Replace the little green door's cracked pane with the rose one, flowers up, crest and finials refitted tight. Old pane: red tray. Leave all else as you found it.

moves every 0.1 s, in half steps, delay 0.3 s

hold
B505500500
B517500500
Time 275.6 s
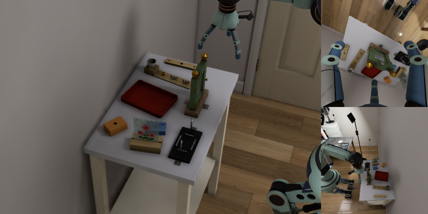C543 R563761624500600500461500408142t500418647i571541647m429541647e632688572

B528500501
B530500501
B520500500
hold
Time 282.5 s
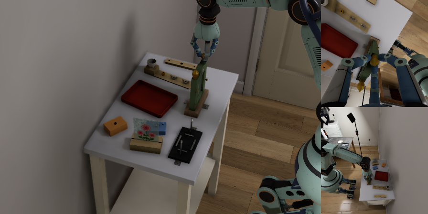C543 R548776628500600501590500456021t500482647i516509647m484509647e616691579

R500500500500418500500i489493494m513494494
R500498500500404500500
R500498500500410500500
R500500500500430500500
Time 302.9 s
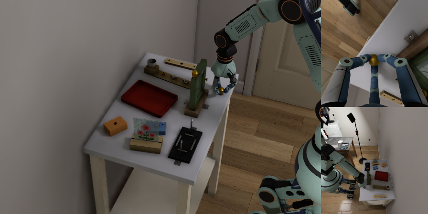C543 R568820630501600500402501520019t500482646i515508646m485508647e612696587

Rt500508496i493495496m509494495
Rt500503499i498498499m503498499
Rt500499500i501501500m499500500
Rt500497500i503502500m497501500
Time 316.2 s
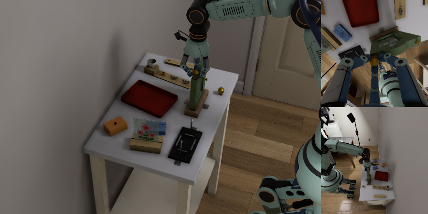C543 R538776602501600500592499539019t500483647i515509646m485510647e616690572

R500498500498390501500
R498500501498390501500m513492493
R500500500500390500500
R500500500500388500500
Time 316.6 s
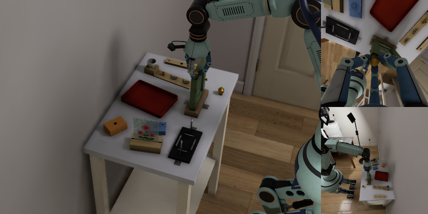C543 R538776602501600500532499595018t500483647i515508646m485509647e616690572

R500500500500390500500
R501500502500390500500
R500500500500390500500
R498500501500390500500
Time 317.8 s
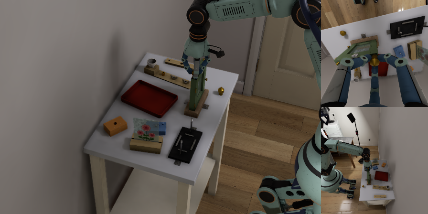C543 R538776602501600501417501444018t500483647i515509646m485510647e616690572

R500498500499390498500
R500500500500392500500
R500500500500390500500
R501498502500392500500
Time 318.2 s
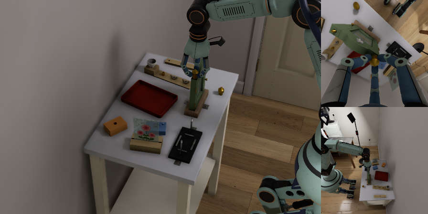C543 R538776602501600500487501401018t500483647i515509646m485510647e616690572

R500500500500404500500
R500500500500426500500t500507497i491496496m510493495
R500500500500458500500t500502499i497499499m503498499
R500500500500492500500t500499500i501500500m499501500
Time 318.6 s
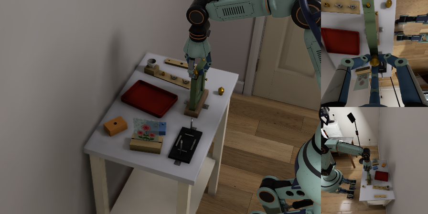C543 R538776602501600500564500423018t500483647i515509646m485510647e616690572

R500500500500530500500t500497500i503501500m498502500
R500500500500560500500t500496500i504502500m497502500
R500500500500586500500
R500500500500602500500t500498500i501501500m497501500
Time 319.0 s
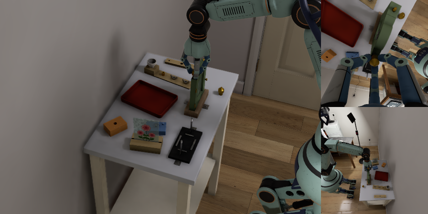C543 R538776602501600501586500449021t500482647i516509646m484510647e616690572

R500500500500608500500t500499500m498500499
R500500500500608500500
R500500500500610500500
R500500500500612500500
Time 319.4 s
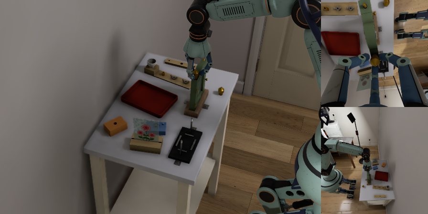C543 R538776602500600500541500409028t500478647i519511646m481512647e616690572

R500500500500610500500i501500500
R500500500500610500500m500499500
R500500500500610500500
R500500500500608500500
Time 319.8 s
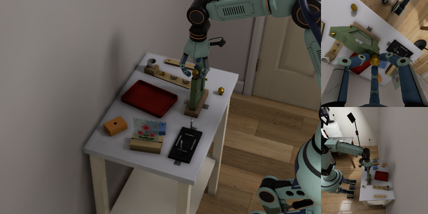C543 R538776602500600500461500408029t500478647i519511646m480512646e616690572

R500500500500610500500
R500500500500610500500
R500500500500610500500
R500500500500610500500
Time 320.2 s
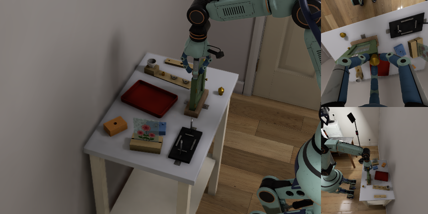C543 R538776602500600501406500467029t500478647i520511646m480511646e616690572

R500500500500612500500
R500500500500612500500
R500500500500610500500
R500500500500610500500
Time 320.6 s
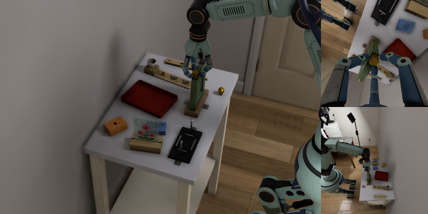C543 R538776602501600501412500547029t500478647i520511646m480511646e616690572

R500500500500610500500
R500500500500610500500
R500500500500610500500
R500500500500610500500
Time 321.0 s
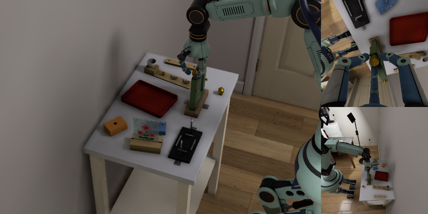C543 R538776602501600500476500597029t500478647i520511646m480511646e616690572

R500500500500610500500
R500500500501610502500
R500500500501612502500
R500500500500608500500t500505500i496498500m504498500
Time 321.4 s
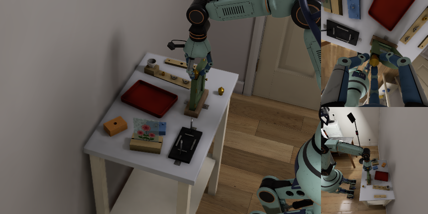C543 R538776602501600500556500583029t500478647i520511646m480511646e616690572

R500500500499594498500
R500500500500572500500t500505500i496498500m504498500
R500500500500542500500t500505500i496498500m504498500
Rt500500499i496498500m500500499
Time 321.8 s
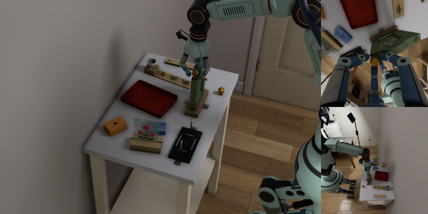C543 R538776602500600500599500514027t500479647i519511646m481511646e616689572

Rt500504498i496498498m504497498
Rt500507496i492496495m509494495
Rt500508497
R500498500500496500500i492496496
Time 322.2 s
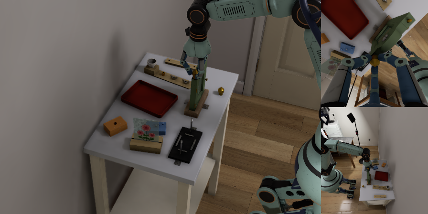C543 R538776602500600500598500480021t500483647i516509647m483510647e616690572

R500498500500470500500
R500498500500440500500
R500498500500416500500t500506497
R500500500500398500500
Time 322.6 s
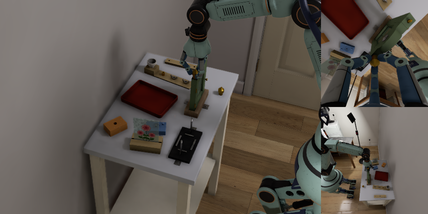C543 R538776602500600500598500481019t500484646i515509646m484510646e616690572

R500500500500390500500t500508497i490495496m511493495
R500498500500390500500t500509496i489494495m512493494
R501498502500390500500i489494494m513493494
R501500502500390500500
